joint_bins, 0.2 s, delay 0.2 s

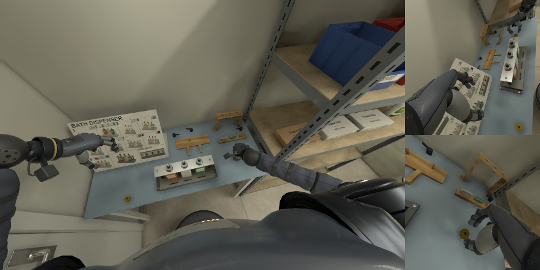R joints 1 49 -41 108 0 -58 72, 420 -292 46, 0 0 -100, 97 -26 0, 34, tips 15 23 124, 23 72 125, 6 72 125, -9 40 66, -21 39 59. L joints 5 49 7 129 71 -88 -12, 411 274 321, 0 0 -100, -71 71 0, 62, tips 15 -8 125, 24 -85 125, 6 -85 125, -10 -40 66, -21 -39 60. Torso joints 923. Base. Camera 120 -17 764, 56 -13 -82, -23 -97 0

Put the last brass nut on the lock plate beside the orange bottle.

127 123 127 118 123 136 129 102 128 128 128 128 128 128 128 128 128 128 128 128 128 128 128 128 128 128 128 128 128 128 163 128 128 128 128 128 128 128 128 128 128 128 128 128 128 128 128 128 128 128
